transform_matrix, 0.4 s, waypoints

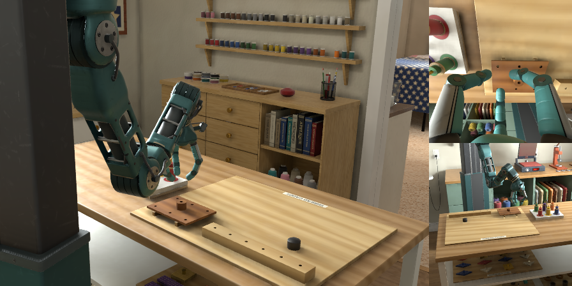R 515 40 942, 0 0 -100, -75 -66 0, 38, tips 0 -27 152, 24 14 152, -24 14 152. Base. Camera -633 -582 1404, 88 39 -27, 42 -91 2
matrix: 0.660 -0.751 0.005 0.515 -0.751 -0.660 0.000 0.040 0.003 -0.004 -1.000 0.942; gripper: 0.038; thumb: 0.000 -0.027 0.152; index: 0.024 0.014 0.152; middle: -0.024 0.014 0.152
base: 0.000 0.000 0.000

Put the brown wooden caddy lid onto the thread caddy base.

matrix: 0.615 -0.788 0.001 0.460 -0.788 -0.615 0.004 0.003 -0.003 -0.003 -1.000 0.915; gripper: 0.039; thumb: 0.000 -0.028 0.152
